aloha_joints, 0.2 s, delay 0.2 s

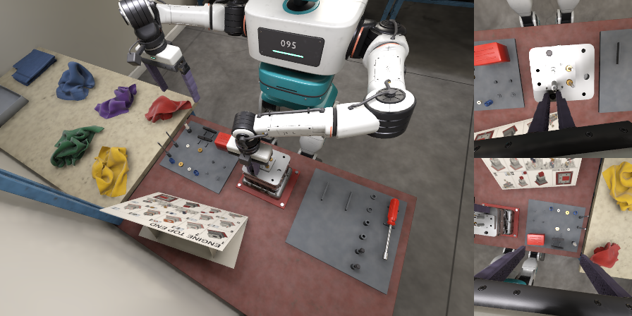R joints 114 59 -81 108 -68 114 -125, 383 -285 359, 0 0 -100, 0 -100 0, 128. L joints 102 13 -104 87 102 -80 76, 465 16 167, 0 0 -100, -7 100 0, 15. Torso joints 380. Base. Camera 724 209 866, -35 -34 -88, -47 87 -15
[1.777, 0.222, -1.808, 1.513, 1.783, -1.393, 1.321, 0.12, 1.990, 1.029, -1.412, 1.882, -1.180, 1.982, -2.188, 1.00, 0.380, 0.000, 0.000, 0.000]

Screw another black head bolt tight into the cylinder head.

[1.792, 0.211, -1.836, 1.507, 1.803, -1.375, 1.770, 0.00, 1.988, 1.031, -1.412, 1.884, -1.180, 1.981, -2.188, 1.00, 0.380, 0.000, 0.000, 0.000]
